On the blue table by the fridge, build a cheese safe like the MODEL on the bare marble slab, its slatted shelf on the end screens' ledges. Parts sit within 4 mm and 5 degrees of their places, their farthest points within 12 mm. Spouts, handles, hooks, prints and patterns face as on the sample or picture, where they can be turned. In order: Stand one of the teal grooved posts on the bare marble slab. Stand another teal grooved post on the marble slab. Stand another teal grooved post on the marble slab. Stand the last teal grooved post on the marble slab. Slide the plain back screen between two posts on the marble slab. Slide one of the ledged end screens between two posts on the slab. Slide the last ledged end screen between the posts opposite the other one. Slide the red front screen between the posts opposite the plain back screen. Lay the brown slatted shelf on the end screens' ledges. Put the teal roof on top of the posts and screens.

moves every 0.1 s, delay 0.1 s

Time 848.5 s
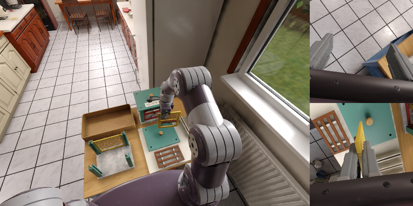C549 R510670369492600500485498599010e526564322 L380664245440574531546499589094e419552229

R479490483500481500500
R479490483500481501500
R479490483499481501500
R479490484499482500500
R480490484500482500500
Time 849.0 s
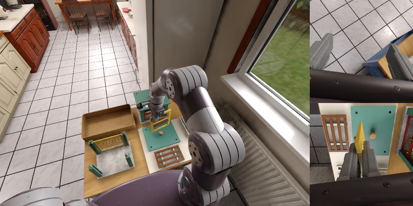C549 R498665360493600497451499587010e520560316 L380664245440574531546499589094e419552229

R480490484500481500500
R479490484499481500500
R479490484499482500500
R480490484500482500500
R480490483500481500500
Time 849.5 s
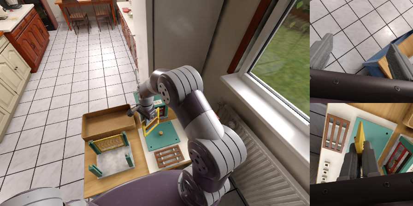C549 R486659352495600495424499565010e515556310 L380664245440574531546499589094e420552229

R480490483499481501500
R480491484499481501500
R480490485499481500500
R479490485500482500500
R479491484500482500500
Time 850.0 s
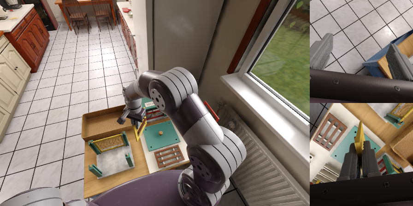C549 R474654343498600493406500533010e510554305 L380664245440574531546499589094e420552229

R480490484499481500500
R480490484499481500500
R480491484499481501500
R480490485500482501500e489495494 Le501500500
R480490485500482500500e488495495
